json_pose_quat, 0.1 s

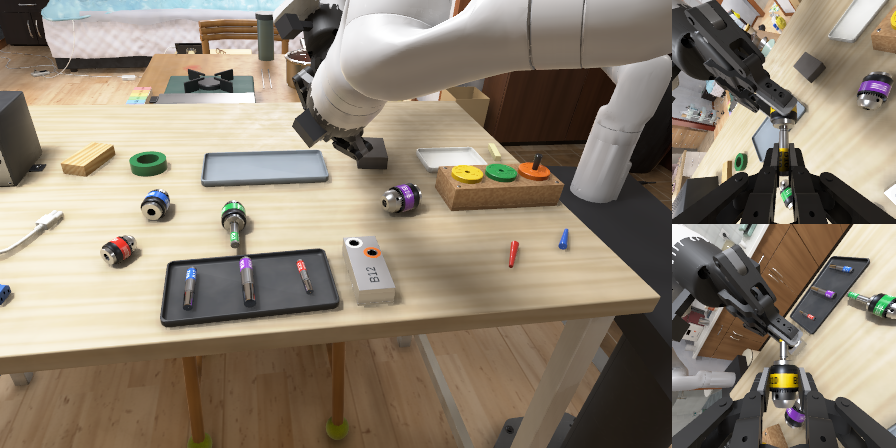R 670 -52 172, -15 79 -60, 65 -38 -66, 29. L 694 12 165, 14 -80 -59, -65 38 -66, 8. Camera 708 609 413, -5 -83 -56, -100 3 5
{"right": {"position": [0.670, -0.052, 0.172], "rotation": [0.439, -0.825, -0.343, -0.094], "gripper": 0.029}, "left": {"position": [0.694, 0.012, 0.165], "rotation": [0.100, 0.340, -0.824, 0.442], "gripper": 0.008}}

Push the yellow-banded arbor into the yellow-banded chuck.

{"right": {"position": [0.672, -0.038, 0.175], "rotation": [0.446, -0.820, -0.345, -0.102], "gripper": 0.000}, "left": {"position": [0.675, -0.014, 0.165], "rotation": [0.118, 0.323, -0.828, 0.443], "gripper": 0.000}}
